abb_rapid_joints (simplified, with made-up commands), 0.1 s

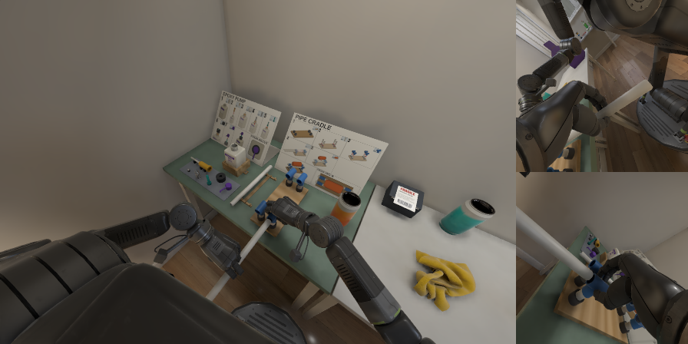R joints 26 11 -53 94 45 -40 -34, 408 135 105, 31 34 -89, 17 90 41, 21, tips 15 30 123, 24 67 125, 6 66 124, -10 43 56, -22 42 51. L joints -23 57 -10 130 90 -62 -78, 180 184 104, 5 -22 -97, 18 96 -21, 15, tips 15 -33 123, 24 -62 125, 7 -63 125, -10 -43 56, -22 -42 51. Torso joints 386. Base. Head 26 46. Camera 62 37 699, 63 30 -72, 44 -90 0
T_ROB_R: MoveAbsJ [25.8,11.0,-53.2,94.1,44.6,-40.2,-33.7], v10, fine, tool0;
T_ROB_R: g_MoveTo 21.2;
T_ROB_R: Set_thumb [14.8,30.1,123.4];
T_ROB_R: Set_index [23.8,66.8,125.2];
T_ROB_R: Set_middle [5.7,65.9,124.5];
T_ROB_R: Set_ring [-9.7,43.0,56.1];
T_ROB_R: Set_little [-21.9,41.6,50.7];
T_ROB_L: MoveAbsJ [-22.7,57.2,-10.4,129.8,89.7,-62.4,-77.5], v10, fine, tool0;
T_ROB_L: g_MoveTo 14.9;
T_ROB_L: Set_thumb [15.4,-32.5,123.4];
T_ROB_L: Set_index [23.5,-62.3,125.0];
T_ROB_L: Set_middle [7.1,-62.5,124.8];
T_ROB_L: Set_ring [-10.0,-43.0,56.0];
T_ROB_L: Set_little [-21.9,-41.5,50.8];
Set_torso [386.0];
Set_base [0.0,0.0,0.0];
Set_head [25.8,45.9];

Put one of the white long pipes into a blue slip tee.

T_ROB_R: MoveAbsJ [25.9,11.0,-53.2,94.0,44.8,-40.1,-33.8], v10, fine, tool0;
T_ROB_R: g_MoveTo 6.7;
T_ROB_R: Set_thumb [18.0,63.1,108.5];
T_ROB_R: Set_index [21.4,47.6,118.8];
T_ROB_R: Set_middle [5.2,49.8,118.0];
T_ROB_R: Set_ring [-9.9,42.4,55.9];
T_ROB_R: Set_little [-21.6,41.6,50.6];
T_ROB_L: MoveAbsJ [-21.1,56.7,-11.1,129.1,89.7,-63.1,-77.2], v80, fine, tool0;
T_ROB_L: g_MoveTo 0.0;
T_ROB_L: Set_thumb [18.3,-58.5,112.4];
T_ROB_L: Set_index [21.2,-48.1,120.0];
T_ROB_L: Set_middle [5.2,-49.6,118.9];
T_ROB_L: Set_ring [-10.2,-42.4,55.8];
T_ROB_L: Set_little [-21.2,-40.7,51.5];
Set_head [25.7,45.9];
